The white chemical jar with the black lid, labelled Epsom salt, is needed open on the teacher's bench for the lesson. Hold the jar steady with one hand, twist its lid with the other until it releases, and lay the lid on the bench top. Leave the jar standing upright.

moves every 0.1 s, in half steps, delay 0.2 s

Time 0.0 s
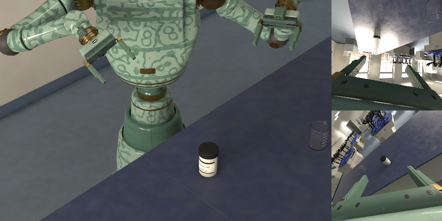C538 R461737613566546440424540448110e360739665 L581729632465548420588488454110e601765713

hold
R510502495497500500500 L492502491498502496500
R523508488494498500500 L479506475496508489500
R541520477492496504500 L462514455497514479500
R554530467488496505500 L449520436495520469500
R561538465486496504500 L441524427496524465500
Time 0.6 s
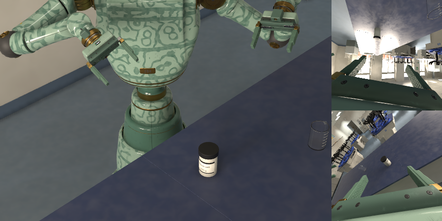C538 R464739611566545439425538446110e362741663 L578730629464549420585483451110e601764712

R562542466485496503496 L438524424498526462500e528444448
R561544468487496502500 L437524426499528460500e529430441
R557548470487496502500 L443526428501528462500e520426433
R553548471487496502495 L447530432505530463494e505444423
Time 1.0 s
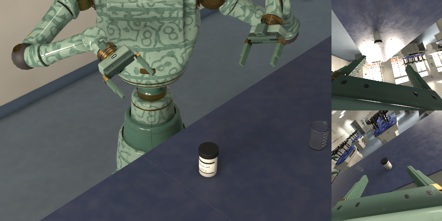C538 R477747604566541437426530440106e374749657 L565736613464557426567461437110e607755703

R552548473489498504500 L450530435505532463500e484464408
R553548471489498504496 L449530433508534462497e469478398
R553550471487496502500 L445534432511538459500e454480390
R551554470487496502495 L443536431513544456495
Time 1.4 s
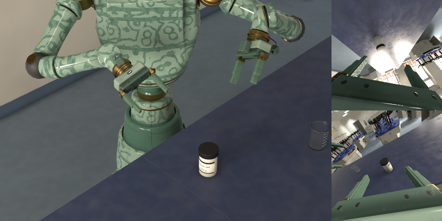C538 R489758597567538436426523436097e385757655 L553743598466570437538449423101e608743687

R551556470487498502500 L442538433516550456500
R553556469489498504496 L445542435519554456496
R553556469489498504500 L446548436522560456500
R550556469487498502500 L451548443523564457500
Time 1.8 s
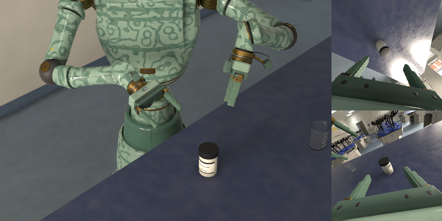C538 R501770591568533434427516433088e396764654 L541751584473586456493453412092e596737664

R548558468486496504500 L455550451528568458500
R546552468486498504500 L463546461528566464500
R537542471487498502500 L472538471523556472500
R529532478490498502497 L483528483518544479500
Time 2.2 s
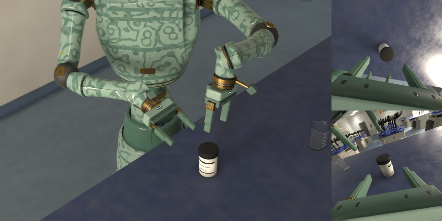C538 R512782584568529433429507430088e408767654 L532763572487598484440480422092e576726645

R520524483492498504497 L489518491513532485500
R512516489 L494510495508520491500
R504506495497500500500 L496504499504510495500
L499500502
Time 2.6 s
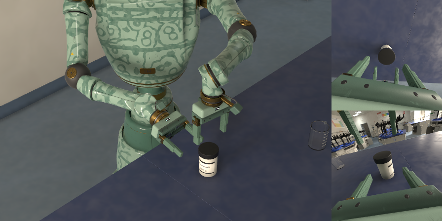C538 R517788579569526432430501429085e418769654 L529768569498600498420498441092e557719637

hold
hold
R500500500
hold
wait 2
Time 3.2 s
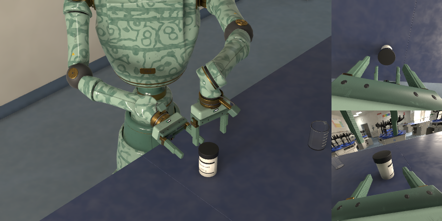C538 R518789578569526432430500429085e419769655 L528769568500600500417500444092e554718636

hold
R500498503
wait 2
R515504492 L499514502
R532510477 L497532503500502500500
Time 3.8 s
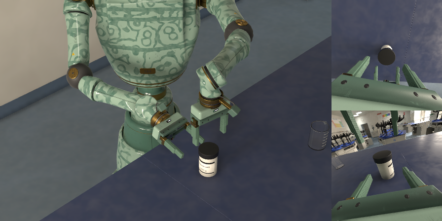C538 R518789579569526432430500429085e419769655 L528769568500600500417500444092e554719636

R548516465 L499544504
R553518456502502501500 L502548504500502500500
R546514461 L500544503
R533510470 L499536502
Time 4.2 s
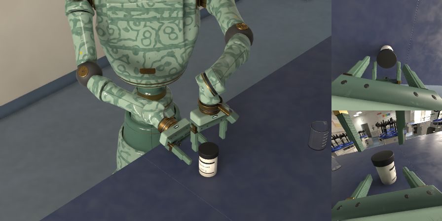C538 R526792573569526432430500429085e428766654 L528776569500600500416500445092e555722636

R520508480 L499526502
R512504489499500502460 L500514500
R507502495500500500460 L500506500
R503500500500500500460
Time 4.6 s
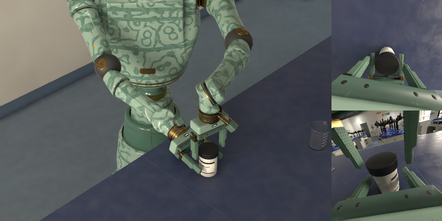C538 R532795567568526432429500429085e445759654 L528783569500600500416500446092e555726636

R499498502500500500460 L499500502500502500500
R499498502500500500490
R500498500500500500490
R500498500500500500490
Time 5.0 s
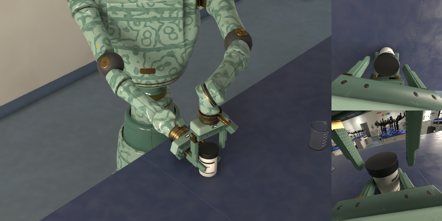C538 R533795567568526432429500429055e448757654 L528784569500600500416500446092e554727636

hold
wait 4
L500498503
L500496503
hold
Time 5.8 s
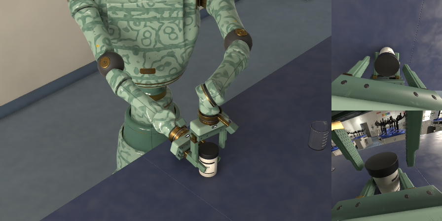C538 R533795566568527432429500429055e448757654 L528784569500600500416500446092e554727636

hold
hold
L500498503500500500460
L500498503500500500460
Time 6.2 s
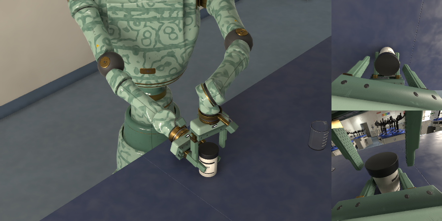C538 R533795566568527432429500429055e448757654 L528784569500600500416500446092e555727637

L499500502500500500460
L500500500500500500490
L502500501500486500490
L502500501500464500490
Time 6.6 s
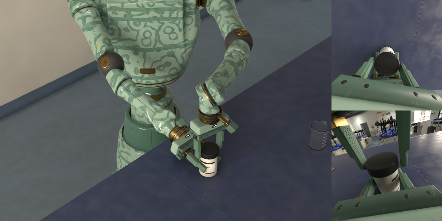C538 R533795566568527432429500429055e448757654 L528784569500600500416500446069e555727637

L502500501500436500500
L502498501500406500500
L502498501502388501500
L502498501502386501500
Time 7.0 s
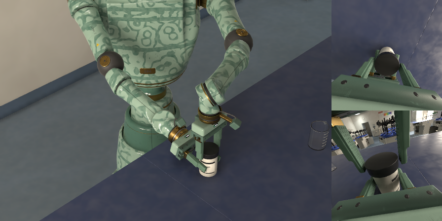C538 R533795567570526434431500428055e448756653 L528784569500600500430500428069e555727637

L500500503500388500500
L500500503500388500500
L500500503502388501500e500498500
L500500503502388501500
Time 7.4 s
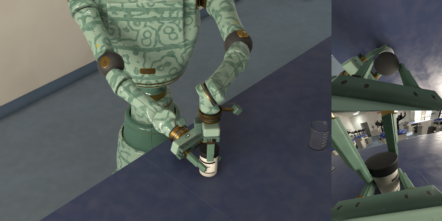C538 R533795567569526432430499429055e448757654 L528784569500600500516500401069e555728637

L500500503502388501500
L500500503502388501500
L499500504502388501500e504496501
L499500504502388501500
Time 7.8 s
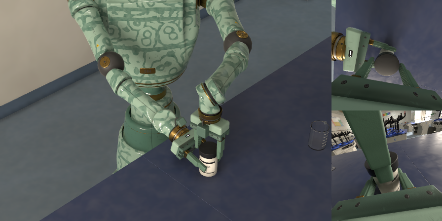C538 R533795567569526432430499429055e448757654 L528783569500600500584500445069e554729637

R498500499501502498500 L499500504502388501500
L497500503500388503500e504500501
L497500503500388503500
L497500503502388501500
